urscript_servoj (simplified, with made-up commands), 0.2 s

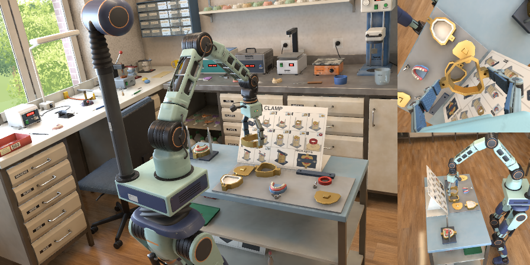R joints -3 36 -7 97 5 47 23, 546 -19 168, 0 -1 -100, 48 88 -1, 124. Torso joints 413. Base. Camera -885 -972 893, 69 62 -36, 62 -77 -13
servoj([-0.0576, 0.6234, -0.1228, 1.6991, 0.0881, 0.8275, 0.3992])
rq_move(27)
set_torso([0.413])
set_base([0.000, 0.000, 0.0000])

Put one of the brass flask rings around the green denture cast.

servoj([-0.1959, 0.6118, -0.1593, 1.6654, 0.1173, 0.8787, 0.6636])
rq_move(45)
